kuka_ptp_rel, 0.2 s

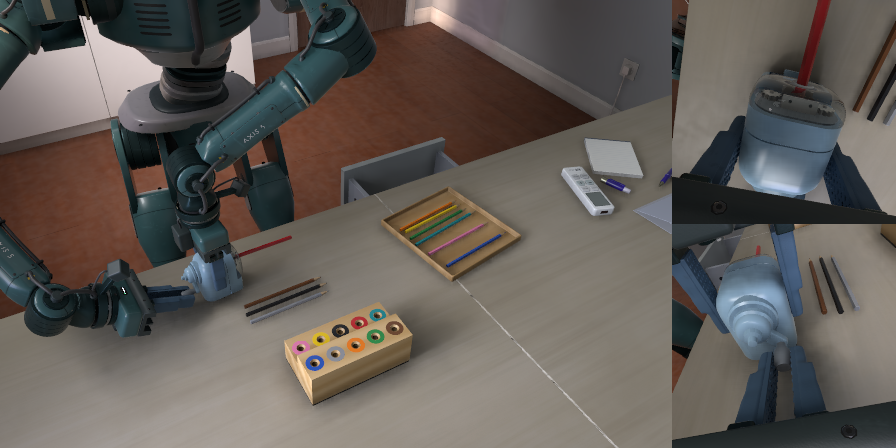R joints 46 46 -80 73 -37 61 -111, 414 -138 33, -15 90 -42, 99 16 -1, 14. L joints 86 -6 -119 81 90 -62 7, 388 -82 49, 1 1 -100, 99 17 1, 61. Torso joints 407. Base. Camera 1124 -171 762, -70 31 -65, 40 92 0

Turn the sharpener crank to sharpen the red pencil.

R: PTP_REL {A1 -1.60, A2 4.04, A3 -1.44, A4 6.21, A5 0.75, A6 -3.24, A7 -1.05}
R: GRIP(11.9)
L: PTP_REL {A1 -0.10, A2 -0.04, A3 -0.05, A4 -0.13, A5 -0.03, A6 0.05, A7 -0.05}
L: GRIP(43.6)
